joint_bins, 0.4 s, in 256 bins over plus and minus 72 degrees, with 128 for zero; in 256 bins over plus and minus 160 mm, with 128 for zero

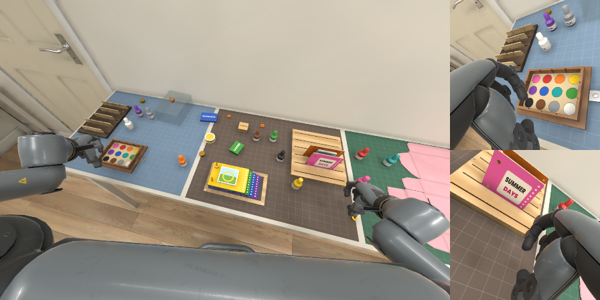R joints -55 60 5 139 13 -48 60, 322 -397 71, -4 3 -100, 95 -31 -4, 15, tips 17 24 107, 26 68 109, 6 44 75, -13 40 66. L joints 57 121 -106 134 18 -37 106, 403 464 132, -1 -1 -100, -85 -53 1, 15, tips 18 -24 107, 26 -68 109, 6 -44 75, -13 -40 66. Torso joints 698. Base. Head 4 56. Camera 121 5 641, 56 4 -83, 7 -100 0

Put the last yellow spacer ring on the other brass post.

127 107 125 118 107 125 145 41 128 128 128 128 128 128 128 128 128 128 128 128 128 128 128 128 129 128 127 41 128 128 128 128 128 128 128 128 128 128 128 128 127 128 128 128 128 128
